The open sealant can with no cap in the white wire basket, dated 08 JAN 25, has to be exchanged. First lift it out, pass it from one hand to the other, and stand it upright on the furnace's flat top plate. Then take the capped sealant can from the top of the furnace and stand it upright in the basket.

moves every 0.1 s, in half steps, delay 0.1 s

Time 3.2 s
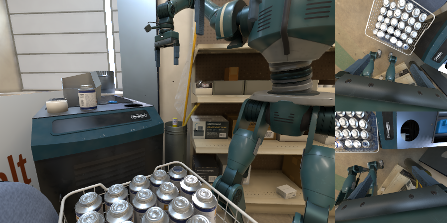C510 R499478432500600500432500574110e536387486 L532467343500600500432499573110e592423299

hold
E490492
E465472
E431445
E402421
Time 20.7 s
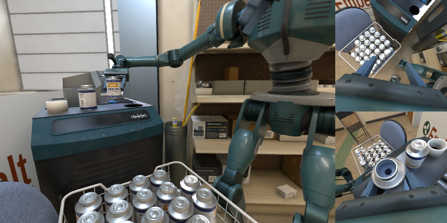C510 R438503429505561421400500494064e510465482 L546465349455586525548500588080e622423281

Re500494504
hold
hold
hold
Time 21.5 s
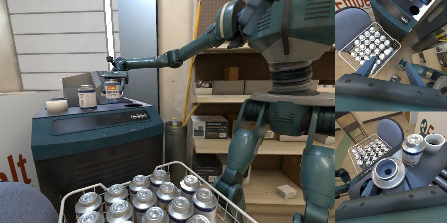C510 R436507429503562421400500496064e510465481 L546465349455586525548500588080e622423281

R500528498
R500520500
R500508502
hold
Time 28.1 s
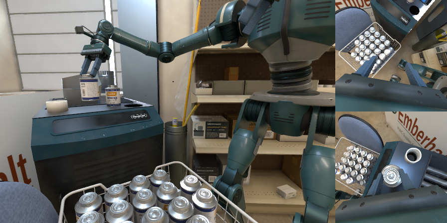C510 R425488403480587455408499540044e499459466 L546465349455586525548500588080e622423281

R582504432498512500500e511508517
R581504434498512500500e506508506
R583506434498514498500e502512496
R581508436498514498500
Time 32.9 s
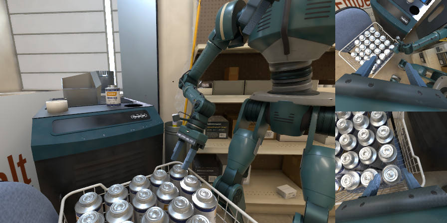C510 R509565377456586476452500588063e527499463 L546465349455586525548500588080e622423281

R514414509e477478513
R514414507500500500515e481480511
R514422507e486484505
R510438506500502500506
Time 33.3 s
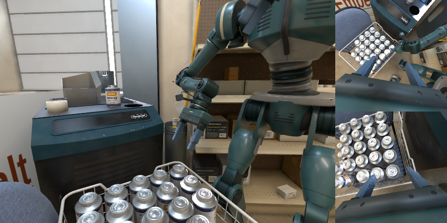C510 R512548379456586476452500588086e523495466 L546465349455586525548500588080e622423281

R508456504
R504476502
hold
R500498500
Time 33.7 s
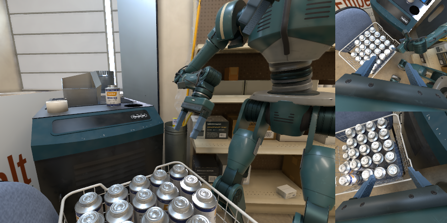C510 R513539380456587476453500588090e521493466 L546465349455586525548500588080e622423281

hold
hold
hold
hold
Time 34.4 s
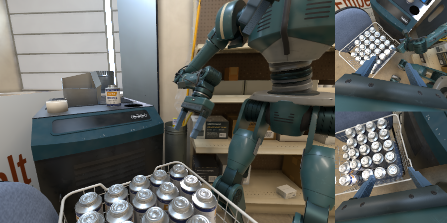C510 R513539380456586476453500588090e521493466 L546465349455586525548500588080e622423281

done
